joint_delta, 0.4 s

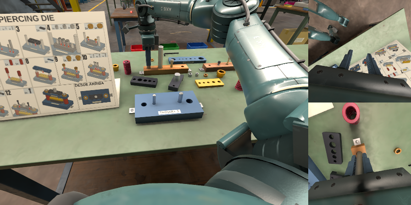R joints 112 33 -118 53 -66 90 -49, 596 -322 60, -1 -1 -100, 90 -43 -1, 18. L joints 136 35 -102 94 128 -103 -11, 400 151 231, 0 0 -100, 94 35 0, 40. Torso joints 249. Base. Head -32 43. Camera 100 -44 332, 62 -39 -68, -53 -85 0

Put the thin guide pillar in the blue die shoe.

R507498502496501509499491 L500501500501500500500500 B500500500
